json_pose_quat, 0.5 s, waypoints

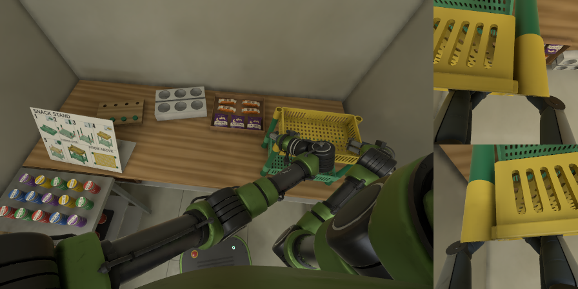R 416 -627 298, 72 -22 -66, 29 96 0, 28, tips 0 -24 145, 12 21 147, -12 22 147. L 502 -344 299, 73 -22 -65, 29 96 0, 27, tips 0 23 145, 12 -21 147, -12 -22 147. Base. Camera 99 -13 975, 50 -7 -86, -14 -99 0
{"right": {"position": [0.416, -0.627, 0.298], "rotation": [0.411, 0.135, 0.900, -0.059], "gripper": 0.028, "thumb": [0.000, -0.024, 0.145], "index": [0.012, 0.021, 0.147], "middle": [-0.012, 0.022, 0.147]}, "left": {"position": [0.502, -0.344, 0.299], "rotation": [0.412, 0.133, 0.899, -0.062], "gripper": 0.027, "thumb": [0.000, 0.023, 0.145], "index": [0.012, -0.021, 0.147], "middle": [-0.012, -0.022, 0.147]}, "base": [0.000, 0.000, 0.000]}

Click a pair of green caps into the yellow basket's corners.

{"right": {"position": [0.395, -0.620, 0.319], "gripper": 0.039, "thumb": [0.000, -0.029, 0.145], "index": [0.012, 0.029, 0.146], "middle": [-0.012, 0.029, 0.147]}, "left": {"position": [0.479, -0.336, 0.320], "gripper": 0.030, "thumb": [0.000, 0.024, 0.145], "index": [0.012, -0.023, 0.147]}}
